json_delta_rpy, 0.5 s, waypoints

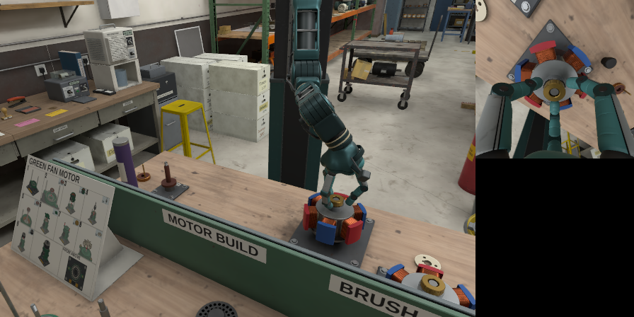R 514 107 898, 0 -1 -100, -11 -99 1, 45, tips 0 -31 152, 26 15 152, -26 15 153. Base. Camera 1219 -12 1383, -87 -17 -47, -17 98 -3

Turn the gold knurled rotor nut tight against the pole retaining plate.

{"arm": {"position": {"x": 0.4, "y": 0.2, "z": 0.2}, "rotation": {"roll": 0.1, "pitch": 0.5, "yaw": 58.6}, "grip": 0.24, "thumb": {"thumb_x": 0.0, "thumb_y": 5.4, "thumb_z": 0.2}, "index": {"index_x": -2.9, "index_y": -1.3, "index_z": 0.4}, "middle": {"middle_x": 4.8, "middle_y": -2.9, "middle_z": 0.2}}, "base": {"forward": 0.1, "left": 0.0, "turn_left": 0.0}}
